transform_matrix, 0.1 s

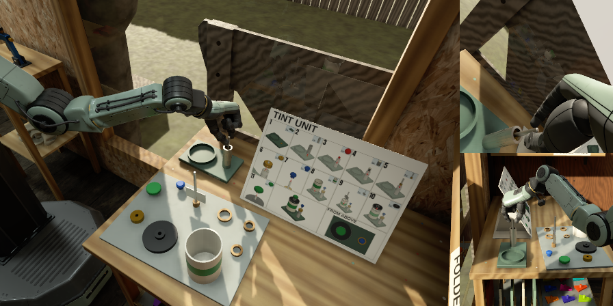R 742 363 148, 35 4 -94, 18 98 10, 4, tips 19 40 149, 21 72 150, 8 54 79, -14 50 70. Camera 1011 -292 770, -26 67 -70, 91 41 5
matrix: -0.921 0.176 0.349 0.742 0.200 0.979 0.036 0.363 -0.335 0.103 -0.937 0.148; gripper: 0.004; thumb: 0.019 0.040 0.149; index: 0.021 0.072 0.150; middle: 0.008 0.054 0.079; ring: -0.014 0.050 0.070

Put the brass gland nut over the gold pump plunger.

matrix: -0.920 0.176 0.349 0.742 0.200 0.979 0.036 0.363 -0.335 0.103 -0.936 0.168; gripper: 0.009; thumb: 0.019 0.036 0.149; index: 0.021 0.076 0.150; middle: 0.008 0.051 0.085; ring: -0.014 0.048 0.077
